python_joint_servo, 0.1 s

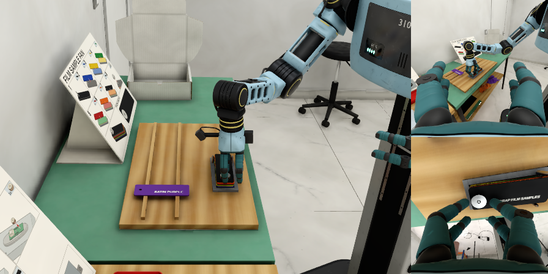R joints 38 3 -34 74 27 -107 156, 503 -69 63, -7 5 -100, -53 -85 0, 34, tips 19 -25 131, 19 25 131, -19 24 131, -19 -24 131. L joints 6 118 -46 115 26 73 130, 353 279 315, 23 -97 -7, -97 -22 -7, 112, tips 19 66 131, 19 -66 131, -19 -66 131, -19 66 131. Torso joints 802. Base. Camera 1024 788 719, -40 -78 -48, -90 44 3
right.servo_j([0.667, 0.045, -0.586, 1.290, 0.477, -1.867, 2.719])
right.gripper.move(0.034)
right.move_thumb(0.019, -0.025, 0.131)
right.move_index(0.019, 0.025, 0.131)
right.move_middle(-0.019, 0.024, 0.131)
right.move_ring(-0.019, -0.024, 0.131)
left.servo_j([0.096, 2.057, -0.799, 2.012, 0.451, 1.283, 2.263])
left.gripper.move(0.112)
left.move_thumb(0.019, 0.066, 0.131)
left.move_index(0.019, -0.066, 0.131)
left.move_middle(-0.019, -0.066, 0.131)
left.move_ring(-0.019, 0.066, 0.131)
torso.move(0.802)
base.move(0.000, 0.000, 0.000)

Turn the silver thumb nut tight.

right.servo_j([0.689, 0.070, -0.629, 1.286, 0.519, -1.870, 2.528])
right.gripper.move(0.033)
right.move_middle(-0.019, 0.025, 0.131)
left.servo_j([0.096, 2.056, -0.798, 2.012, 0.451, 1.282, 2.263])
